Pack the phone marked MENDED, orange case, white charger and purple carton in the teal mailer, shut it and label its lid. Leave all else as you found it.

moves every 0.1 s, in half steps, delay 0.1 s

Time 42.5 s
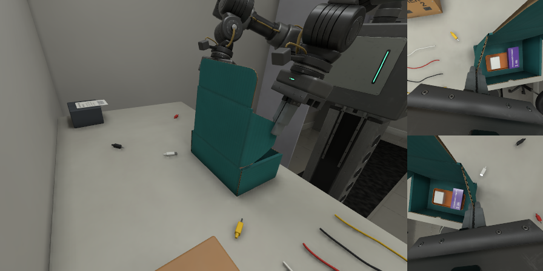C528 R508547397476592471420498560002e523473479 L542546342472596492477501597002e611467313

R529512485489546509500e511486453 L501512530496454511500e476480550
R524514488488536510500e513480459 L503514526494464512500
R521516494489526512500e514478466 L506514521493472513500
R518518501488516514500e508488475 L508516517491484515500
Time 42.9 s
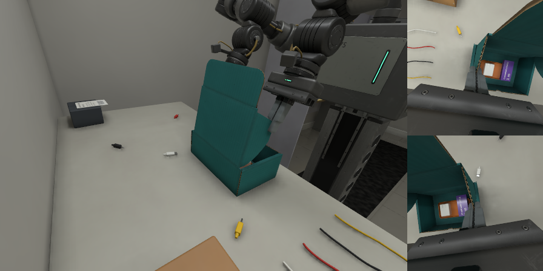C528 R513549395460588473443500582002e525470469 L542548349467592479447500585002e606463323

R518520506488508517500e503500482 L511520514488492517500
R515524509487504518500e501508482 L514522512485496520500e487492528
R515526509486502521500e504502473 L516524510484498521500e485486543
R514526512486500521500e511496460 L515526509484500521500e479492548
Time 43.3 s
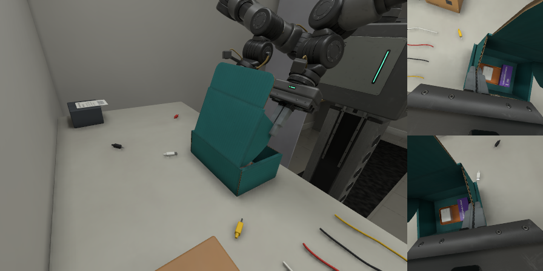C528 R516553395447578466448501585002e526470465 L544552351455584470442499582002e603463327

R513526510486500521500e514500450 L515526509485500520500e473504550
R511526507489500519500e516504443 L512524506485500517500e473506553
R509522505491500515500e519504441 L509520505488500514500e477504554
R507518505493500511500e520498448 L507516505492500512500e483498549
